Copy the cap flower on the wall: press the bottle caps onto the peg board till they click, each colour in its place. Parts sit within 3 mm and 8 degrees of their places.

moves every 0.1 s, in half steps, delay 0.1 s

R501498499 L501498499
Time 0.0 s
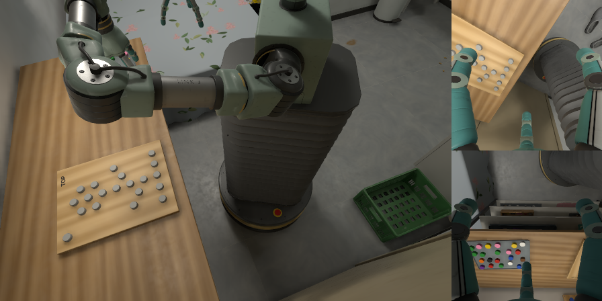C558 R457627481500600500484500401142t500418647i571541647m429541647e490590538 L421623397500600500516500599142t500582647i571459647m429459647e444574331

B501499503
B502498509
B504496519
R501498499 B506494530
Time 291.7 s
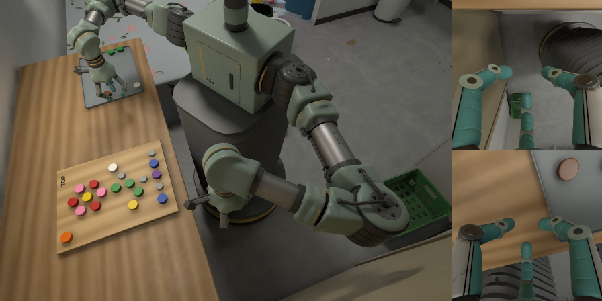C558 R378677439500600500547500588041t500472646i524514646m475514646e393622510 L496663309500600500423500564048t500532646i528484647m473484647e562612287

R425498622501466501500
R425502619501466501500
R430506612501468501500
R443514592501472501500e530504524
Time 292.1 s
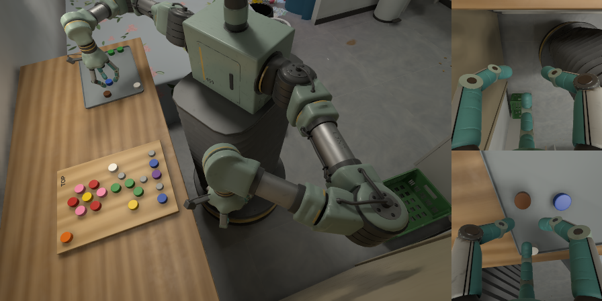C558 R367677457500600500532500595041t500472646i524514646m475514646e401627517 L495663309500600500423500564048t500532646i528484647m473484647e562612287

R460520568501478501500e521504516
R478516540501486501500e508504506
Re504506502
Le494504500
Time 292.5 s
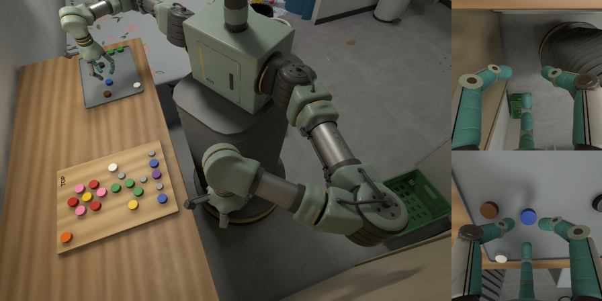C558 R358680470500600500518500598041t500472646i524514646m475514646e406628521 L495664309500600500423500564048t500532646i528484647m473484647e562612287

hold
hold
hold
hold
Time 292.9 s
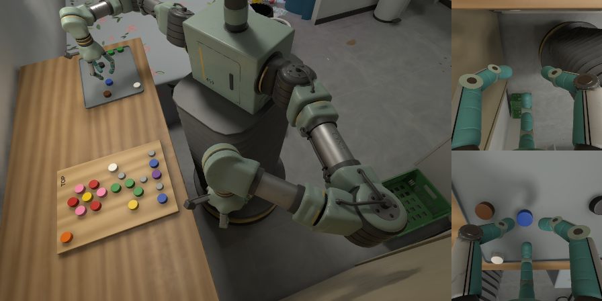C558 R358681470500600500518500598041t500472646i524514646m475514646e406629521 L495664309500600500423500564048t500532646i528484647m473484647e562613287

hold
R501498499
R504496496
hold
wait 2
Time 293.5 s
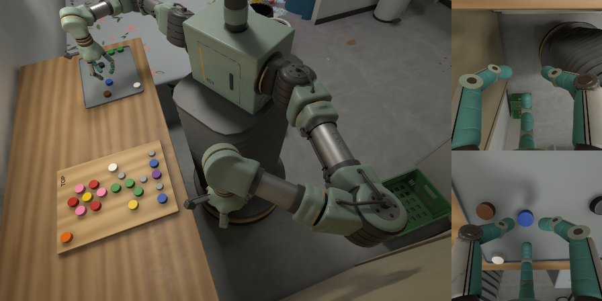C558 R358680470500600500518500598041t500472646i524514646m475514646e406629521 L495663309500600500423500564048t500532646i528484647m473484647e562613287

hold
R503516500
R503536500
R503550500
R503550500t500503500i497498500m503498500
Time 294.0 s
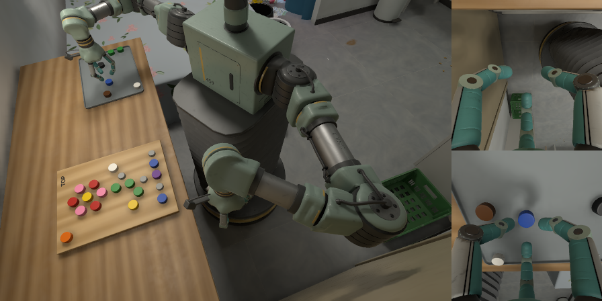C558 R358684470500600500518500598041t500472646i524514646m475514646e406629521 L495663309500600500423500564048t500532646i528484647m473484647e562613287

R503540500t500504500i496498500m504498500
R503528500t500504500i496498500m504498500
R503516500t500504500i496498500m504498500
Rt500504500i496497500m504498500
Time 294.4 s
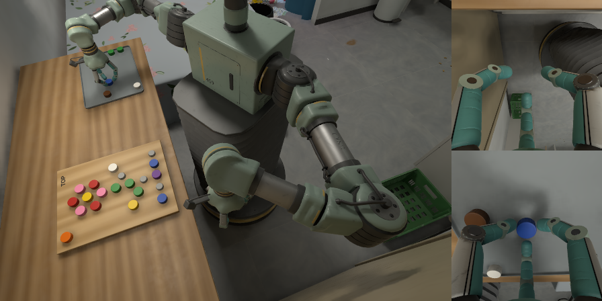C558 R358691470500600500518500598033t500475646i521512647m479512646e406630521 L495663309500600500423500564048t500532646i528484647m473484647e562613287

Rt500504500m504498500
R501496501t500501500i497498499m503498499
Rt500505498i492496496m508495496
R501492501t500509495i487493493m512493493
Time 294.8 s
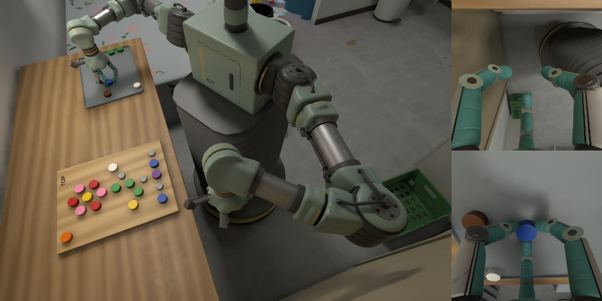C558 R358691470500600500518500598028t500477647i519511647m481511647e406630521 L496663309500600500423500564048t500532646i528484647m473484647e562613287

R503474500t500510495i487493493m512493493
R506452495
R519430474
R537422449m512494495
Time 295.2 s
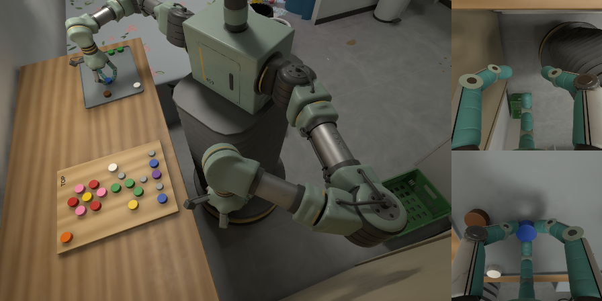C558 R359687469500600500518500598026t500479646i518510646m482510645e406629521 L495663309500600500423500564048t500532646i528484647m473484647e562613287

R556432420
R573454399500502500500e456488465
R580476387500504500500
R583488381
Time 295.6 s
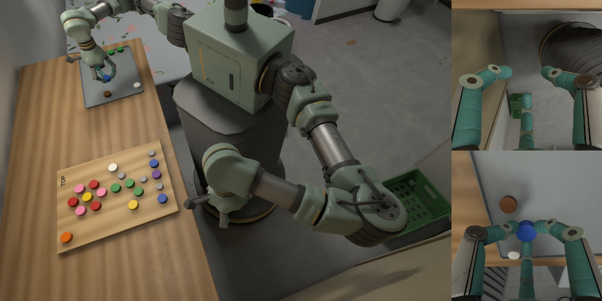C558 R366678459499600500518500598026t500479645i518510646m482511646e402626518 L495663309500600500423500564048t500532646i528484647m473484647e562613287

R583494381499504499500
R584496382499504499500
R584498382499504499500
R584498382499504499500
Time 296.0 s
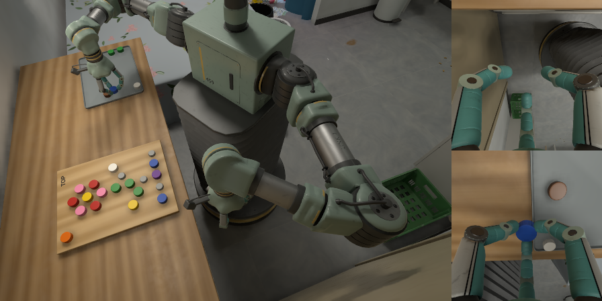C558 R380677437499600500520500598026t500479645i518510646m482511646e388619504 L495663309500600500423500564048t500532646i528484647m473484647e562613287

R584498380499504499500e421432363
R584498380499504499500e427436346
R583498381499504499500e437444334
R583498381499504499500e447460330
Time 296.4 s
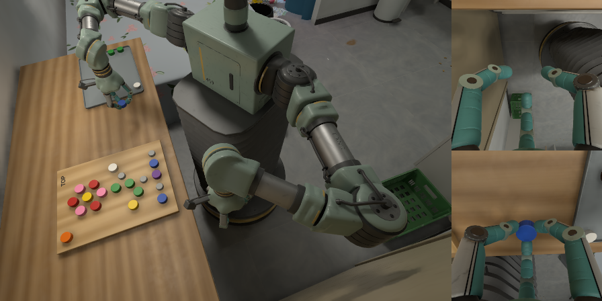C558 R392677419500600501522499598026t500479645i518510646m482511646e378611487 L495664309500600500423500564048t500532646i528484647m473484647e562613287

R583498381499506499500
R586498381
R584498380
R583498381497504500500
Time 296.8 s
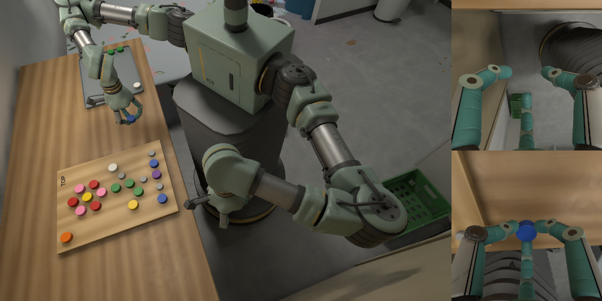C558 R407677397500600501525499597026t500479645i518510646m482511646e370604451 L496663309500600500423500564048t500532646i528484647m473484647e562613287

R583500384
R578502391497504500500
R567506407500504500500m511493495
R550508431
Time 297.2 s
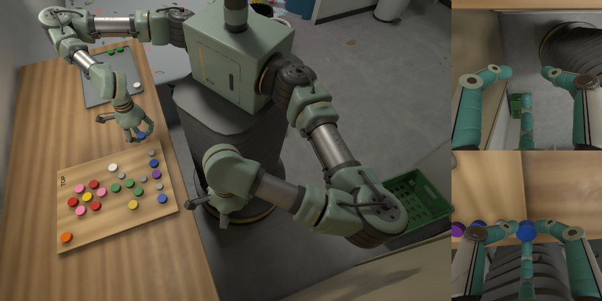C558 R418677380500600500526500597026t500479645i518510646m482511646e372604430 L496664308500600500423500564048t500532646i528484647m473484647e562613287

R531506460
hold
hold
R499498501497500500500
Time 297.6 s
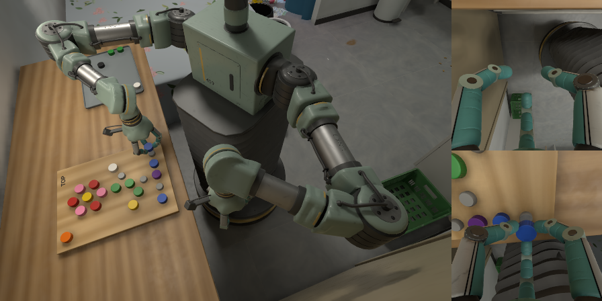C558 R425678371500600501527499596026t500479645i518510646m481510646e375606417 L496664308500600500423500564048t500532646i528484647m473484647e562613287

Re500494503
hold
hold
hold
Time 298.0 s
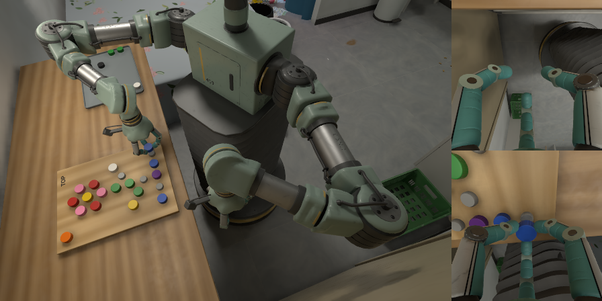C558 R425679370500600500528500596026t500479645i518510646m481510646e375605417 L496664308500600500423500564048t500532646i528484647m473484647e562613287

hold
hold
hold
R500498506
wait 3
